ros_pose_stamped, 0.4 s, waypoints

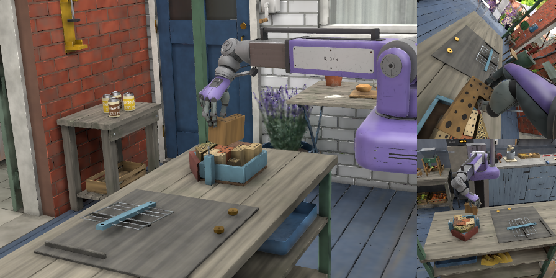R 634 -127 208, 5 -2 -100, 24 97 -1, 27, tips 14 25 122, 23 68 123, 5 68 123, -8 29 64, -17 31 57. Base. Camera -116 1520 674, 41 -87 -28, -91 -42 -5
pose: {position: {x: 0.6341, y: -0.1266, z: 0.2076}, orientation: {x: 0.123, y: 0.992, z: -0.008, w: 0.026}}
gripper: {position: 0.0274}
thumb: {thumb_x: 0.0144, thumb_y: 0.0254, thumb_z: 0.1220}
index: {index_x: 0.0234, index_y: 0.0678, index_z: 0.1228}
middle: {middle_x: 0.0053, middle_y: 0.0678, middle_z: 0.1227}
ring: {ring_x: -0.0076, ring_y: 0.0289, ring_z: 0.0643}
little: {little_x: -0.0167, little_y: 0.0308, little_z: 0.0566}
base: {forward: 0.0000, left: 0.0000, turn_left: 0.000}

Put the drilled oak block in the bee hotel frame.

pose: {position: {x: 0.6091, y: -0.1575, z: 0.1814}, orientation: {x: 0.028, y: 1.000, z: -0.003, w: 0.001}}
gripper: {position: 0.0127}
thumb: {thumb_x: 0.0169, thumb_y: 0.0524, thumb_z: 0.1121}
index: {index_x: 0.0217, index_y: 0.0556, index_z: 0.1199}
middle: {middle_x: 0.0052, middle_y: 0.0541, middle_z: 0.1177}
ring: {ring_x: -0.0079, ring_y: 0.0292, ring_z: 0.0627}
little: {little_x: -0.0168, little_y: 0.0310, little_z: 0.0577}
base: {forward: -0.0001, left: 0.0003, turn_left: 0.000}
